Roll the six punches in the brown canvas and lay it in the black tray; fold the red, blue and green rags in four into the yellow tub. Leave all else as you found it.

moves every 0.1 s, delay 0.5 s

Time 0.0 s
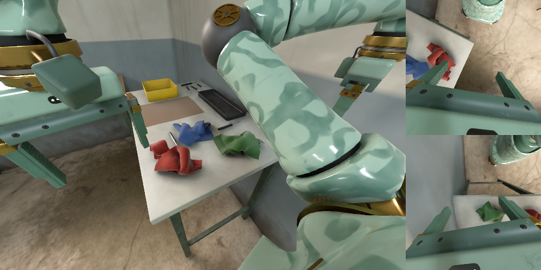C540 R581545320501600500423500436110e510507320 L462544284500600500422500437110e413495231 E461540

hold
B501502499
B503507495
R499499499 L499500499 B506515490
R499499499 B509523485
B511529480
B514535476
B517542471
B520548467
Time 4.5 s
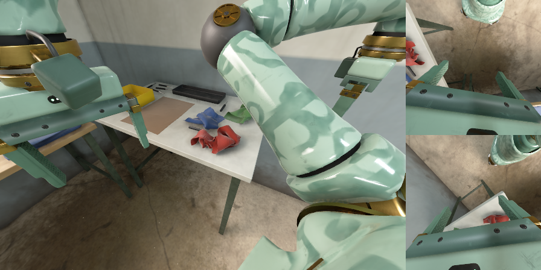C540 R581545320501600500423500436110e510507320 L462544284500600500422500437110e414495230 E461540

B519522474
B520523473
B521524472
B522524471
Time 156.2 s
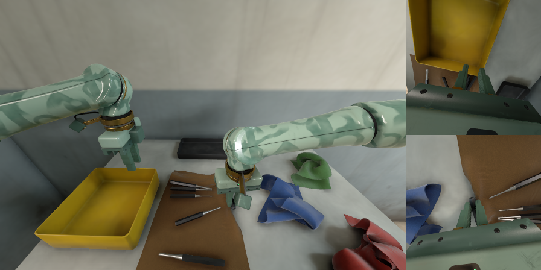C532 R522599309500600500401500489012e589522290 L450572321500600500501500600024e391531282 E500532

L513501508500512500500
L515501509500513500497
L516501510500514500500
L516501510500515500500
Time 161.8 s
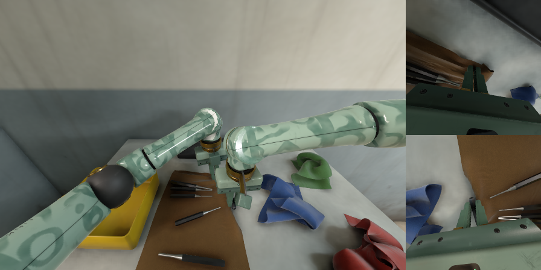C532 R522598309500600500401500490012e589522290 L512600335514598490598488518005e449563297 E500532

hold
R500499499
hold
R500499497
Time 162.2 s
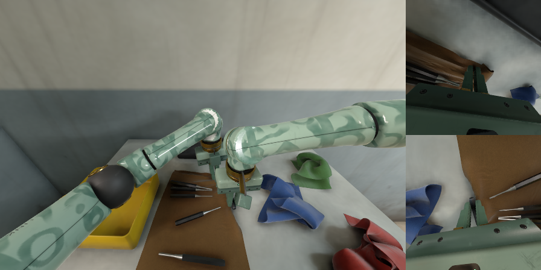C532 R522599309500600500401500490012e589522290 L512600335514599490598488518005e449563297 E500532

R500499496
R501499495
R501500494
R501500494
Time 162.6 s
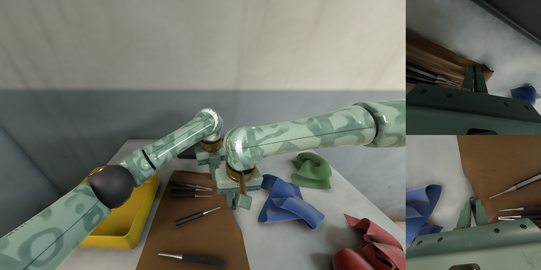C532 R522599308500600500401500490012e589522290 L512600335514599490598488518005e449563297 E500532

R501499494
R501499494
R500499494
R500500494
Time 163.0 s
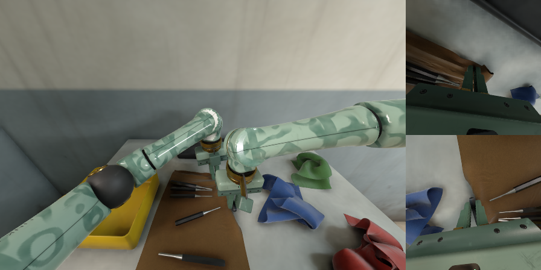C532 R522598307500600500401500490012e589521290 L512600335514599490598488518005e449563297 E500532

R501500494
R501499494
R501499494
R501499494
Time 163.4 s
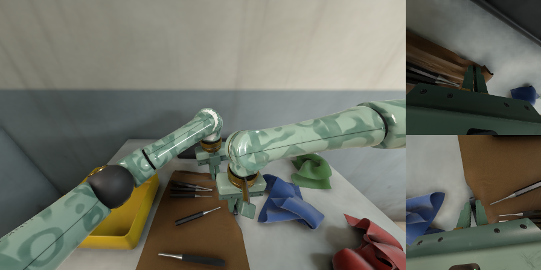C532 R522599304500600500401500490012e590521290 L512600335514599490598488518005e449563297 E500532

R501500494
R500500494
R500499494
R501499494
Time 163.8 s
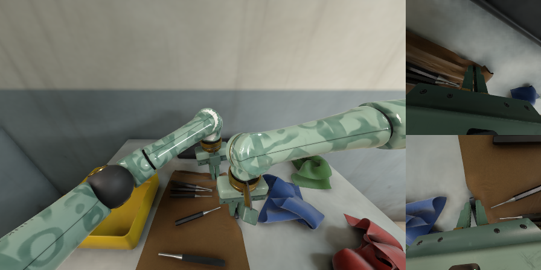C532 R523598302500600500401500490012e590520289 L512600335514599490598488518005e449563297 E500532

R501499494
R501500494
R501500494
R501499494
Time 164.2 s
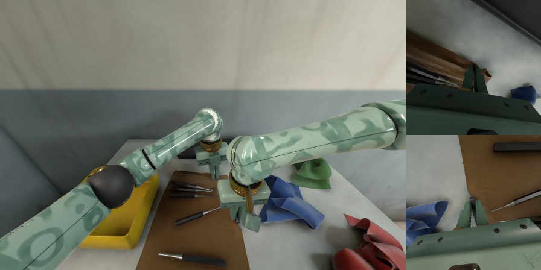C532 R523599299500600500401500490012e591520289 L512600335514599490598488518005e449563297 E500532

R501499494
R501499494
R501500493
R501500493
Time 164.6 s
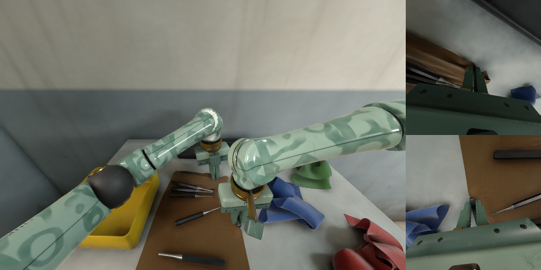C532 R523599297500600500401500490012e591519289 L512600335514599490598488518004e449563297 E500532

R502500493
R502499493
R501499494
R501500495
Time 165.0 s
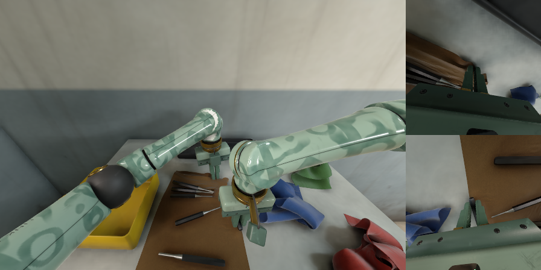C532 R523598295500600500401500489012e591519288 L512600335514598490598488518004e449563297 E500532

hold
R501500497 L499504501
hold
hold
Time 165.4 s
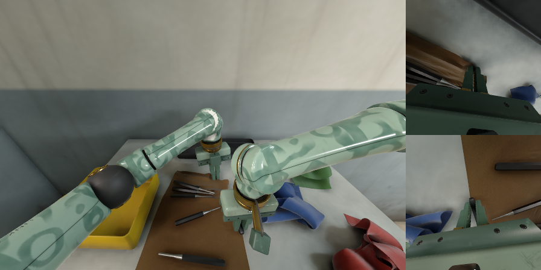C532 R524598292500600501401500489012e592518288 L512600335514598489598488518004e449564297 E500532

hold
hold
L498503501
hold
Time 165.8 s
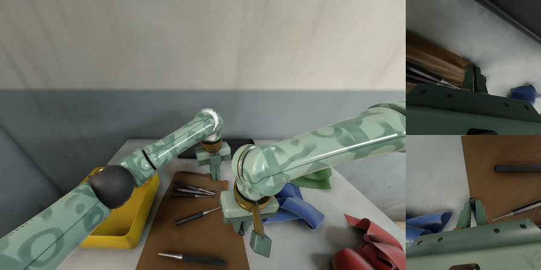C532 R523598292500600501401500489012e592518288 L512600335514598489598488518004e449564297 E500532

L499504501
hold
hold
hold
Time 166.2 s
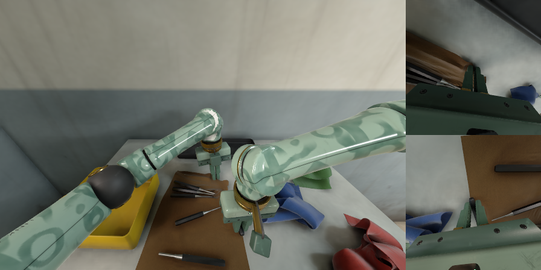C532 R523598292500600501401500489012e592518288 L512600335514598489598488518004e449564297 E500532

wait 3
L499507501
L499509500
L499511500
L500512500
hold
L499513500
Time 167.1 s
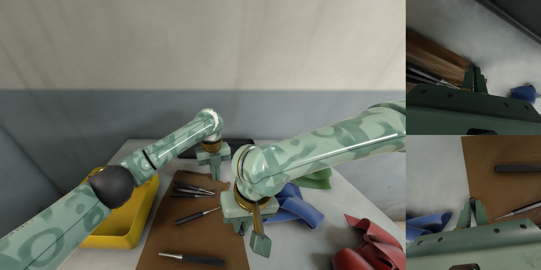C532 R524598292500600501401500489012e592518288 L512600335514598489598488518004e449564297 E500532

hold
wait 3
L500513500
hold
hold
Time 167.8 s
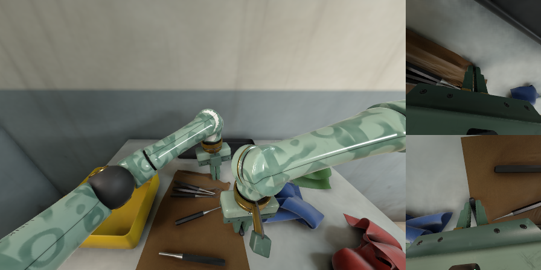C532 R524598292500600501401500489012e592518288 L512600335514599490598488518004e450564297 E500532

R501500499499501500490
R501500498
R502501497
R502501496
R503500495499501499500
R504500494
R504501493
R504501492
R502500496
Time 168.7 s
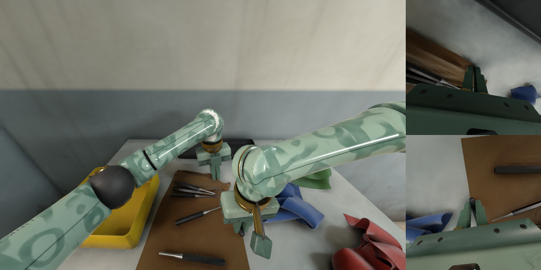C532 R524598292500600501401500489012e592518288 L513600335514599490598488518004e450564297 E500532

R502500497
R502500496
R502500496
R502500496
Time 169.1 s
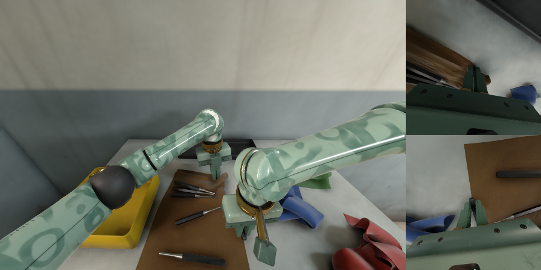C532 R525599289500600501401500490012e592518288 L513600335514599490598488518004e450564297 E500532

R502500496
R502500496
R502500497
R501500497
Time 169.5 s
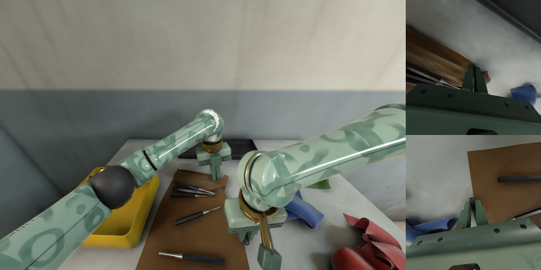C532 R525599287500600501400500490012e593517287 L513600335514599490598488518004e450564297 E500532

R501500498
hold
hold
hold
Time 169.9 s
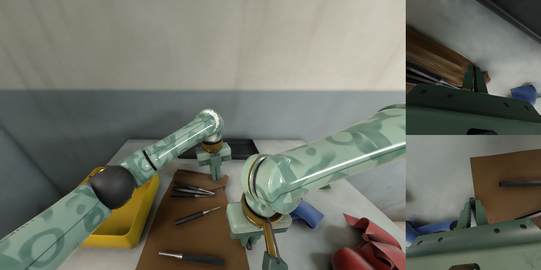C532 R526598285500600501400501490012e594517287 L513600335514599490598488518004e450564297 E500532

hold
hold
R500501503
hold
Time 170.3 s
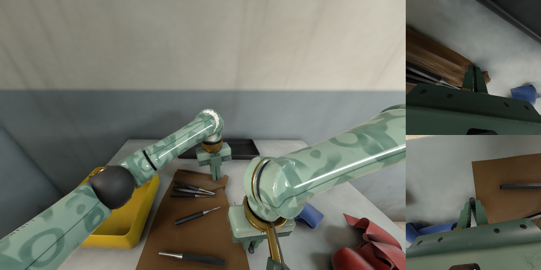C532 R527598283500600501400501490012e594516286 L513600335514599490598488518004e450564297 E500532

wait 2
R501499502500498500500 L499511501
R502498502500497500500 L499507501499500500505
R503495502500496500500 L499500501
R504492502500494500500 L499493500500500500504
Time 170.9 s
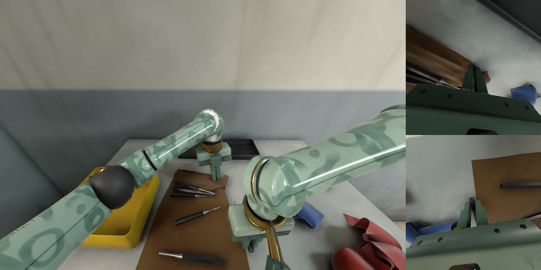C532 R527599284500600501400501490012e594517287 L513600335514599490598488518004e450564297 E500532

R505490502500492500500 L500488500502501500500
R506489501500491500500 L502487500504503500505
R506489501500491500500 L503491502506504500500
R506490502500491500500 L503494503507504499504
R506490502500491500500 L503496503507505499500
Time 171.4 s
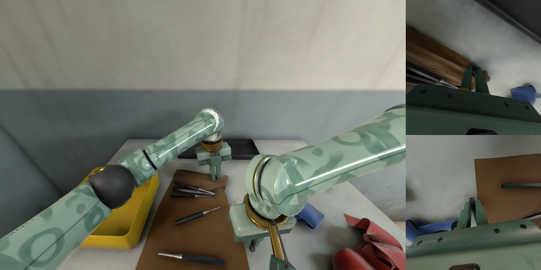C532 R528597284500600501401500486012e595516285 L512600335513599490598489518009e450563297 E500532

R506489502500491500500 L504497502507505500504
R506489502500491500500 L504497502508505500500
R506490501499491499500 L504497502508505500503
R505491501499492499500 L503497502507504500500
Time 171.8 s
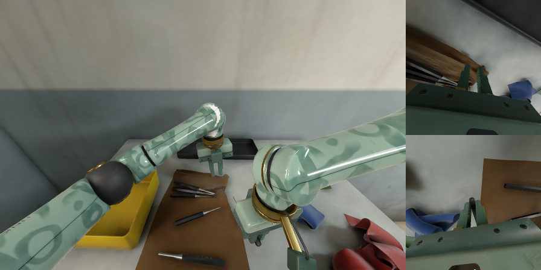C532 R530593285500600501404500473012e599515282 L513595335513599495598488514017e449561297 E500532

R505491502500493500500 L503497501505504500500
R504493501500495500500 L502498501504503500500
R502496500500497500500 L502498501503502500500
hold
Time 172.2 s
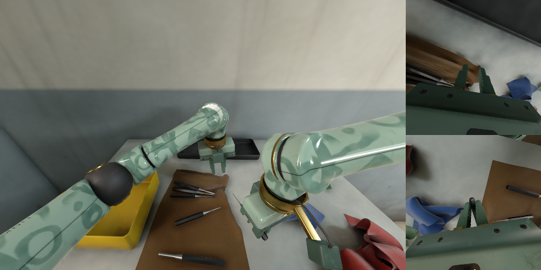C532 R533588286499600500408499461012e603515279 L515594337514599505599486505025e449562297 E500532

hold
hold
hold
hold
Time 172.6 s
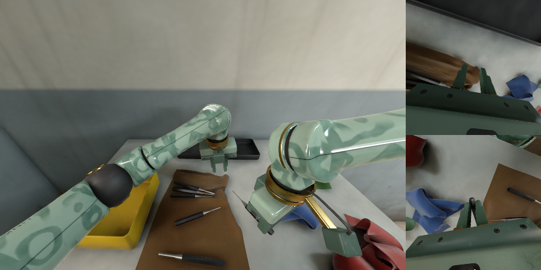C532 R535585286500600499413499451012e605514277 L516593338514598512599486498028e448563297 E500532

R500499498
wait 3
L498500499500500501500
L497501499
L495502498499501502500
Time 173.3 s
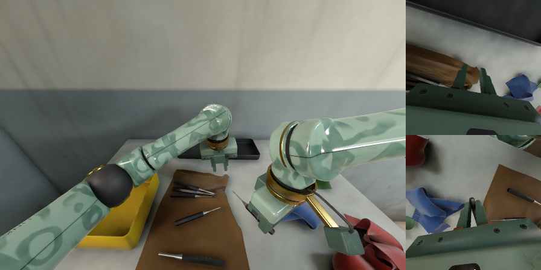C532 R535584286500600499413499450012e606514277 L516592338514598513599486497028e449563297 E500532

L493502498498502503500
L491502498498503504500
L490503497498503504500
L490503497498503504500
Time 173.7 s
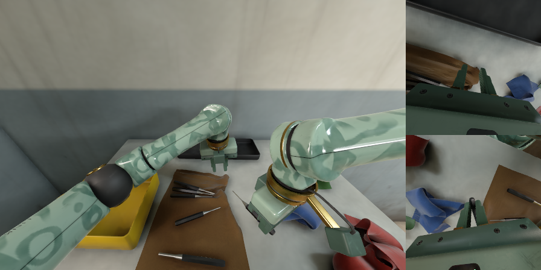C532 R535584286500600499413499450012e606514277 L515592338513598513599487497028e448563297 E500532

L490503497498502504500
L491505498498502504500
L493506498498502503500
L496508499
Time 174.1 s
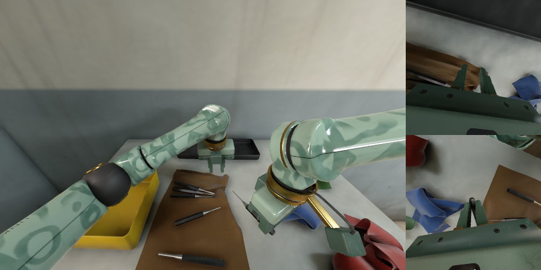C532 R535584286500600499413499450012e606514277 L512594337509599510599491494028e448562297 E500532

L498510499
L500508499
L500505499
hold
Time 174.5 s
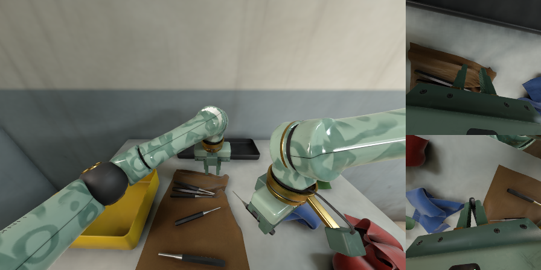C532 R535584286500600499413499450012e606514277 L508596336504600507600497491028e446562298 E500532

hold
hold
L500500500
L500501500
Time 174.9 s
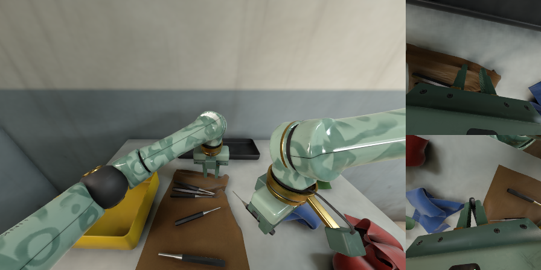C532 R535584286500600499413499450012e606514277 L508599336504600507600497491028e446564297 E500532

L500502499
L500502499
L500502500500500500497
L500502500500500500496
L500502499500500500497
hold
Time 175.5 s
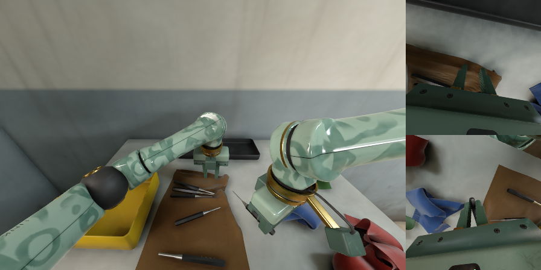C532 R535584286500600499413499450012e606514277 L508600336503600507600497491028e446565297 E500532

hold
R500499499
L501502499500500500495
hold
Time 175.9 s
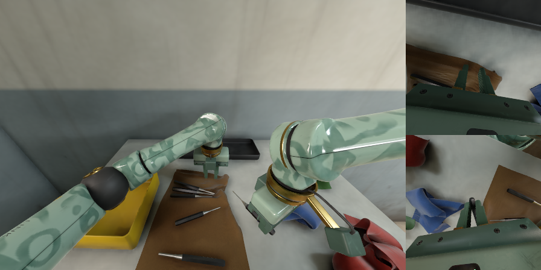C532 R535584286500600500413500450012e606514277 L508600336503600507600497491024e446565297 E500532

hold
hold
L500502500500500499496
hold
L500501499
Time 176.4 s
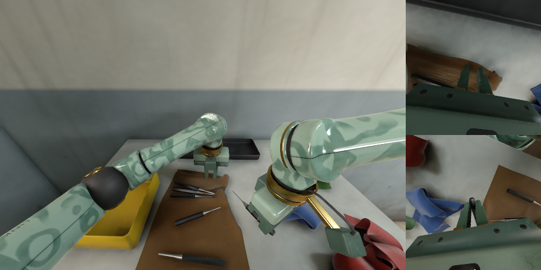C532 R535584286500600499413499450012e606514277 L508600336503600507600498491018e446565297 E500532

hold
L500502500500500500496
hold
hold
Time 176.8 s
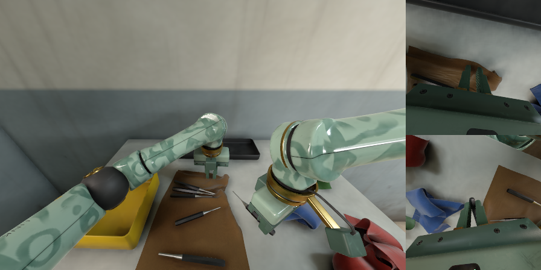C532 R535584286500600499413499450012e606514277 L508600336503600507600498491014e446565297 E500532

hold
L500502499500500500497
hold
L500502499500500499505
hold
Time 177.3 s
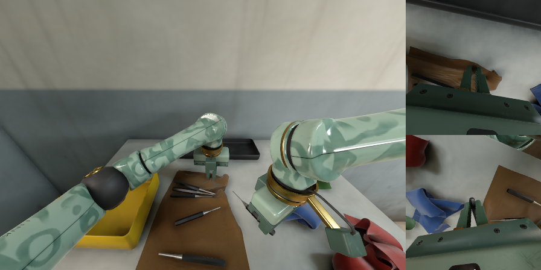C532 R535584286500600500413499450012e606514277 L508600336503600507600498491010e446565297 E500532

L500502500500500500497
hold
hold
L500502499500500500497
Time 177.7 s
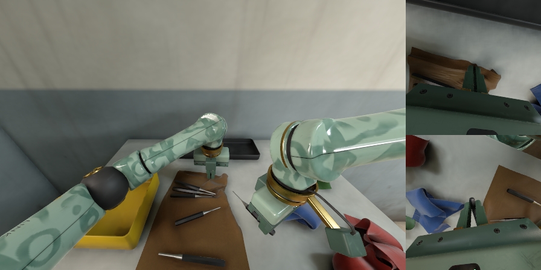C532 R535584286500600499413499450012e606514277 L508600336503600507600498491005e446565297 E500532

hold
hold
L500501500500500500505
hold
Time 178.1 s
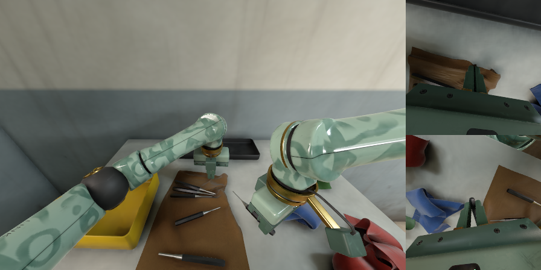C532 R535584286500600499413499450012e606514277 L508600336503600507600497491002e446565297 E500532

L500502499
hold
hold
hold
hold
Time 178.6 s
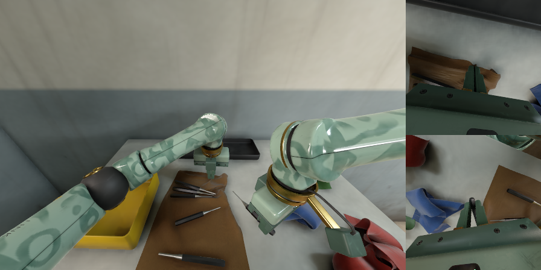C532 R535584286500600499413499450012e606514277 L508600336503600507600498491002e446565297 E500532

L500499499
L500498499
L500495499
L500491498
L499488497500500499500
L499487496
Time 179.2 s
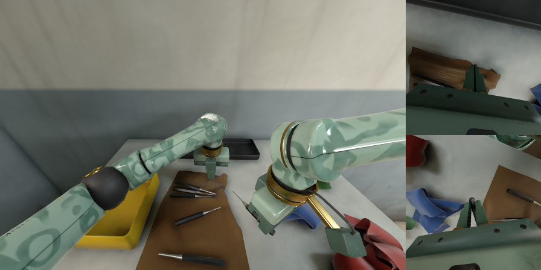C532 R535584286500600499413499450012e606514277 L508600336503600507600498491002e446565297 E500532

L500487496499500498500
L501488496500500497500
L501489496500500496500
L500490496500500495500
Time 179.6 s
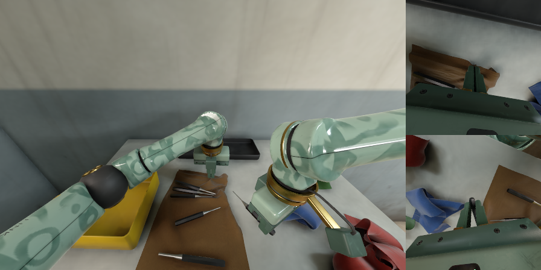C532 R535584286500600499413499450012e606514277 L508599336503600507600498491002e445563297 E500532

L501491496500500495500
L501493496500501496500
L501495497499501497500
L501496498
